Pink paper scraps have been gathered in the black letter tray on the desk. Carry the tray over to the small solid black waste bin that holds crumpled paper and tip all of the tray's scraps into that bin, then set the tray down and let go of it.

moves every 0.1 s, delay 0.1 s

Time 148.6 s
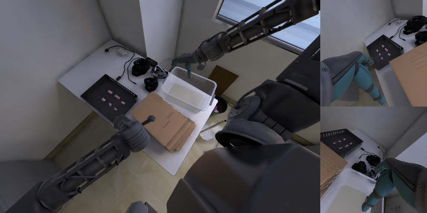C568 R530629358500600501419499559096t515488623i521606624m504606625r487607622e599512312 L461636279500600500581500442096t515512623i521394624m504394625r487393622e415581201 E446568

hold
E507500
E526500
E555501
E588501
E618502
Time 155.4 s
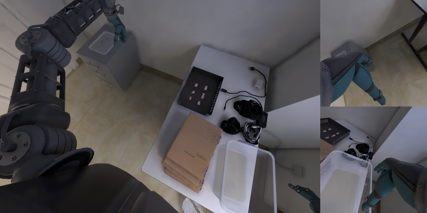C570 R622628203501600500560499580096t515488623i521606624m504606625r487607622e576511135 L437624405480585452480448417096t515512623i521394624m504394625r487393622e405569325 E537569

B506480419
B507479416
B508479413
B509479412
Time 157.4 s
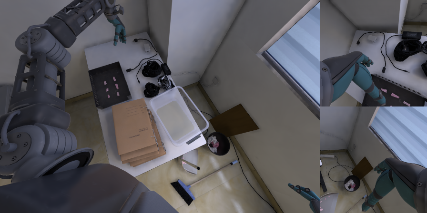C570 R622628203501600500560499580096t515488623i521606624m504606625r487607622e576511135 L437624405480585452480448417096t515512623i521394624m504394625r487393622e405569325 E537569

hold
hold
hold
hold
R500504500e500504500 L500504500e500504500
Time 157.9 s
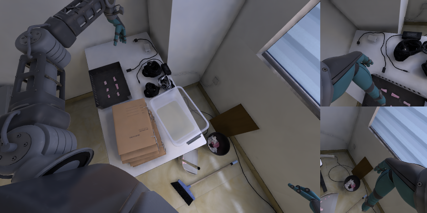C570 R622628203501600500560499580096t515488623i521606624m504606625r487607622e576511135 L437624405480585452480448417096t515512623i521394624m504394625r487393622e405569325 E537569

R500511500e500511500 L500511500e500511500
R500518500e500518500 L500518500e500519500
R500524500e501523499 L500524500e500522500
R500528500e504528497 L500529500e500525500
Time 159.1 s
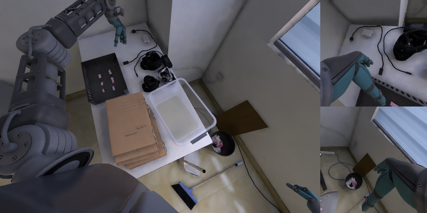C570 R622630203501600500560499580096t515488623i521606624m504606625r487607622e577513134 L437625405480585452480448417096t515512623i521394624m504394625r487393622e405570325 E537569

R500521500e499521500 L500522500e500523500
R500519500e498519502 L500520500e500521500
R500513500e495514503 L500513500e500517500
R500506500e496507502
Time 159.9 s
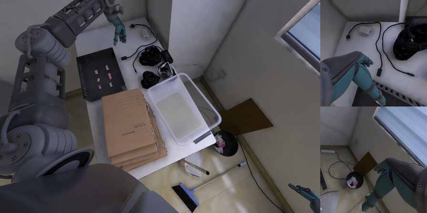C570 R622628203501600500560499580096t515488623i521606624m504606625r487607622e575511135 L437624405480585452480448417096t515512623i521394624m504394625r487393622e405569325 E537569

hold
Lt503486501i500501500m500514500r500510501
Li501512503m500518501r499518503
Li502518504m499515502r497519503
Lt500496500i503519503m499518498r497518501
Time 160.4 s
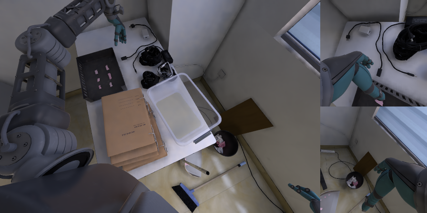C570 R622628203501600500560499580096t515488623i521606624m504606625r487607622e576511135 L437624405480585452480448417079t518499624i522401626m504408626r487406624e405569325 E537569

Lt500499500i501519501m500518497r499518499
Li500519500m500517496r501518498
Li499518498m501515497r502517497
Li498518497m501513497r502517495
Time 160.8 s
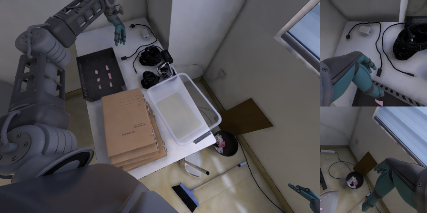C570 R622628203501600500560499580096t515488623i521606624m504606625r487607622e576511135 L437624405480585452480448417054t518498624i523427628m503429623r485429623e405569325 E537569

Li498518496m501513497r502516494
Li498517494m500512496r502515493
Li499515494m500512496r502514492
Li499510495m500512495r502511494
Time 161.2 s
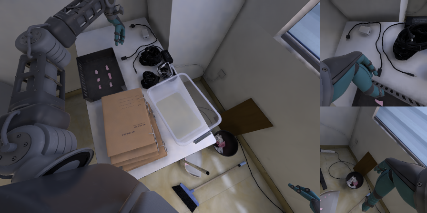C570 R622628203501600500560499580096t515488623i521606624m504606625r487607622e576511135 L437624405480585452480448417035t518497624i521449622m504446619r488450615e405569325 E537569

Li499507495m501510496
L491502502501497499500
L476504505502493498500i500503496
L459506507504488498500i500503496
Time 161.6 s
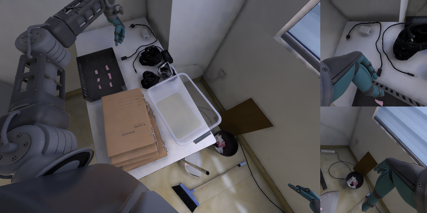C570 R623628203501600500560499580096t515488623i521606624m504606625r487607622e575511135 L435624405482586452482449416024t518497624i520459616m505457614r490458611e402570325 E537569

R499501500 L450508507506484497500i500503496
L447510506507482497500
L447511504507482497500
L447511503508482498500
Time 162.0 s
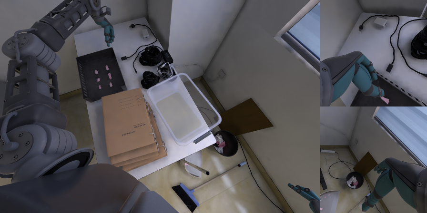C570 R622628203501600500560499580096t515488623i521606624m504606625r487607622e576512135 L416628408495590456499456410023t518497624i520462612m505457614r490458611e391571319 E537569

L446512503508482498500
L448512506507483499500
L452512509505485499500
L461509512504489499500
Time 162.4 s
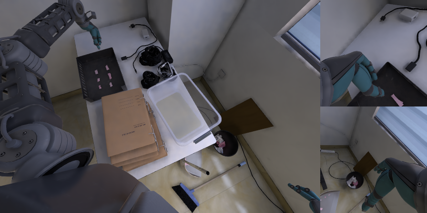C570 R622628203501600500560499580096t515488623i521606624m504606625r487607622e576512135 L395633410507594466520465408022t518497624i520462612m505457614r490458611e384572314 E537569

L471507513502493500500
L482504510
L493502505500499500500
hold
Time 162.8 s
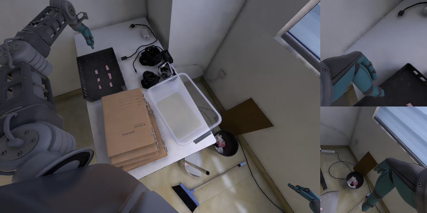C570 R622628203501600500560499580096t515488623i521606624m504606625r487607622e576512135 L384635414510594469528467410022t518497624i520462612m505457614r490458611e388573317 E537569

hold
hold
L501507497
L501515495
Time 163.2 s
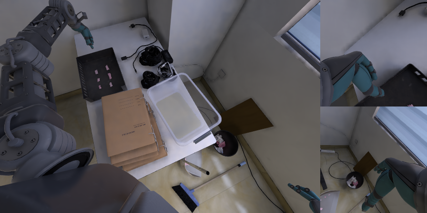C570 R622628203501600500560499580096t515488623i521606624m504606625r487607622e576512135 L384635414511594469528467410022t518497624i520462612m505457614r490458611e388573317 E537569

L500522495
L500524498
L501524499
L502523498
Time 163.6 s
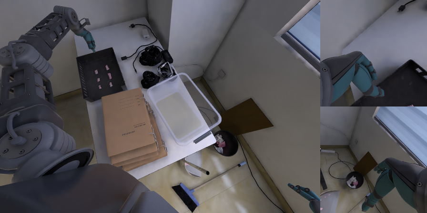C570 R622628203501600500560499580096t515488623i521606624m504606625r487607622e576512135 L384644413510594469528467410022t518497624i520462612m505457614r490458611e388576316 E537569

L501520495
L502516494
L501512494
L502509495
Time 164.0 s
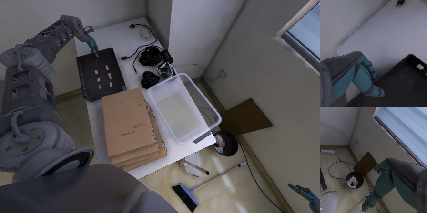C570 R622628203501600500560499580096t515488623i521606624m504606625r487607622e576512135 L385652411510594469528467410022t518497624i520462612m505457614r490458611e386577315 E537569

L501505497
hold
hold
Lt502482500m500505493r501507493
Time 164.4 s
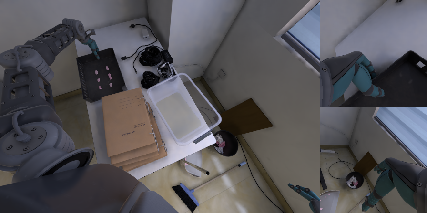C570 R622628203501600500560499580096t515488623i521606624m504606625r487607622e576512135 L385653410510594469528467410023t518497624i520462612m505457614r490458611e386578315 E537569

Lt502474502i500504495m500507492r501508492
Lt503467497m500506492r501507492
Lt503469495i500504495m501504493r500503494
Lt503464488i499505493m500502494r500502495
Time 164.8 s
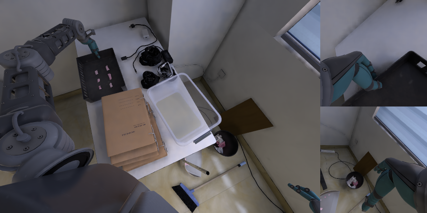C570 R622628203501600500560499580096t515488623i521606624m504606625r487607622e576512135 L385653410510595469528467410000t520475625i520462610m505463606r491466602e385577315 E537569

Lt502463485i499507493m501503493r500501495
Lt501462483m501506491r501503493
Lt501464483i499509492m501508488r501505492
Lm501509488r502506490
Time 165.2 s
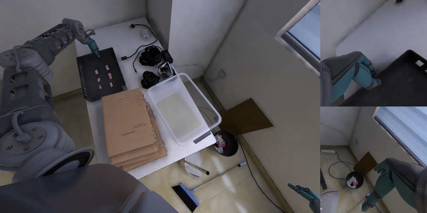C570 R622628203501600500560499580096t515488623i521606624m504606625r487607622e576512135 L385653410510595469528468410000t520471624i520460609m506462602r490466598e385577315 E537569

Lm500508488r501507489
hold
hold
hold
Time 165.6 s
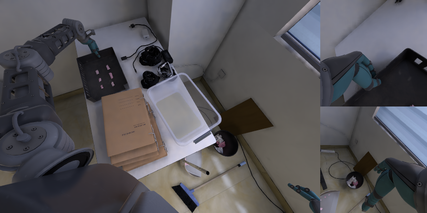C570 R622628203501600500560499580096t515488623i521606624m504606625r487607622e576512135 L385653410510594469528467410000t521471624i520460608m506465595r491470589e386578315 E537569

hold
hold
L500499502
hold
